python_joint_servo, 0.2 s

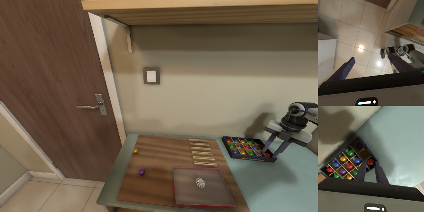R joints 68 98 -83 73 -83 77 -133, 282 -697 47, 0 0 -100, -96 -29 0, 30. L joints 124 98 -100 131 -77 110 -143, 271 400 196, 0 0 -100, 0 -100 0, 128. Torso joints 336. Base. Head -21 30. Camera 154 -32 530, 81 -31 -50, -36 -93 0
right.servo_j([1.195, 1.713, -1.454, 1.271, -1.446, 1.345, -2.323])
right.gripper.move(0.030)
left.servo_j([2.166, 1.702, -1.749, 2.294, -1.345, 1.926, -2.501])
left.gripper.move(0.128)
torso.move(0.336)
base.move(0.000, 0.000, 0.000)
head.move(-0.367, 0.523)

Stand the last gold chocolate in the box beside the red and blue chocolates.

right.servo_j([1.208, 1.727, -1.408, 1.293, -1.466, 1.401, -2.308])
head.move(-0.365, 0.523)
